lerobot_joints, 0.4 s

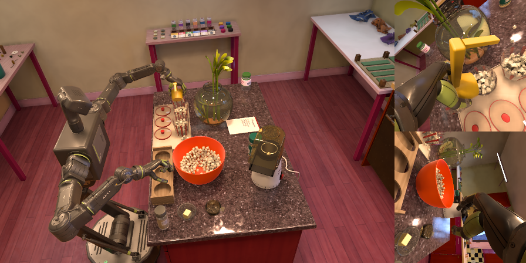R joints 130 80 -115 130 78 -35 -18, 471 -235 1168, 71 -7 -70, 34 91 25, 42, tips 15 19 124, 24 75 125, 6 76 125, -10 40 66, -21 39 59. L joints 98 80 -81 82 89 -76 8, 484 514 1103, -10 -8 -99, -99 -7 10, 67, tips 17 -6 125, 21 -88 126, 4 -89 125, -13 -90 121, -28 -85 109. Torso joints 449. Base. Camera 671 -1177 2267, -3 75 -66, 100 -2 -7
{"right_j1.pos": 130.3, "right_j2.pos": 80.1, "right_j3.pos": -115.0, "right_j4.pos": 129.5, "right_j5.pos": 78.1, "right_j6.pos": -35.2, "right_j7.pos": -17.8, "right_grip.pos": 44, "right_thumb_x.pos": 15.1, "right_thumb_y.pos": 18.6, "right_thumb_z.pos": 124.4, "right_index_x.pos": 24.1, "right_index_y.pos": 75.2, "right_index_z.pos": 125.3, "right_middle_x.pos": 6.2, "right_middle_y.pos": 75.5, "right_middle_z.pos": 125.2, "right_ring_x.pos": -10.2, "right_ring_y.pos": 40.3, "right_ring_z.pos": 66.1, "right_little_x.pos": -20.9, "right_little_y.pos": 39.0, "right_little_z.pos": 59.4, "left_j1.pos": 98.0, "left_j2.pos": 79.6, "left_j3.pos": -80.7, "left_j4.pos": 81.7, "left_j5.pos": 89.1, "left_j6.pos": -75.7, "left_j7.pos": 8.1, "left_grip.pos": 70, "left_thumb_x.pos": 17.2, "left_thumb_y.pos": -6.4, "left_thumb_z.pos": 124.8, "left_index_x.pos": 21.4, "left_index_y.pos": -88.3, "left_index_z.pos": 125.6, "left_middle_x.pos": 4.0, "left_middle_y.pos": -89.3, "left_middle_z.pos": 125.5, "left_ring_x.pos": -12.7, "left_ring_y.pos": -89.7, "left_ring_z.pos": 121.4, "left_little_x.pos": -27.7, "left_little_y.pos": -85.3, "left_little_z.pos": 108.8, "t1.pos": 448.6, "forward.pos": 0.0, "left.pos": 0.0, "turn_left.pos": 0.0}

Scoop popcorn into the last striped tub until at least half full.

{"right_j1.pos": 130.3, "right_j2.pos": 80.1, "right_j3.pos": -115.0, "right_j4.pos": 129.5, "right_j5.pos": 78.1, "right_j6.pos": -35.2, "right_j7.pos": -17.8, "right_grip.pos": 44, "right_thumb_x.pos": 15.2, "right_thumb_y.pos": 18.0, "right_thumb_z.pos": 124.4, "right_index_x.pos": 24.1, "right_index_y.pos": 75.0, "right_index_z.pos": 125.3, "right_middle_x.pos": 6.2, "right_middle_y.pos": 75.6, "right_middle_z.pos": 125.2, "right_ring_x.pos": -10.4, "right_ring_y.pos": 40.4, "right_ring_z.pos": 65.7, "right_little_x.pos": -21.2, "right_little_y.pos": 39.0, "right_little_z.pos": 59.6, "left_j1.pos": 93.5, "left_j2.pos": 80.1, "left_j3.pos": -78.6, "left_j4.pos": 70.2, "left_j5.pos": 105.8, "left_j6.pos": -72.8, "left_j7.pos": 3.1, "left_grip.pos": 55, "left_thumb_x.pos": 16.8, "left_thumb_y.pos": -37.6, "left_thumb_z.pos": 120.7, "left_index_x.pos": 20.9, "left_index_y.pos": -71.9, "left_index_z.pos": 125.4, "left_middle_x.pos": 4.3, "left_middle_y.pos": -80.1, "left_middle_z.pos": 124.6, "left_ring_x.pos": -12.1, "left_ring_y.pos": -86.5, "left_ring_z.pos": 121.6, "left_little_x.pos": -27.9, "left_little_y.pos": -85.3, "left_little_z.pos": 108.8, "t1.pos": 448.6, "forward.pos": -0.1, "left.pos": 0.2, "turn_left.pos": 0.0}
